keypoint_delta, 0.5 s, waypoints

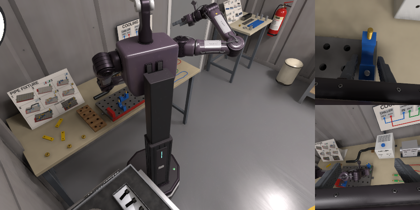R 146 559 1385, -81 50 30, 50 33 80, 110. L -189 1066 1359, -40 82 41, 72 0 69, 40. Base. Camera 1126, 0 70 71, 100 0 0

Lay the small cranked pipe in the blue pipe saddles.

R500500499499499501500499501 L487424507516515485516515485 B500500500
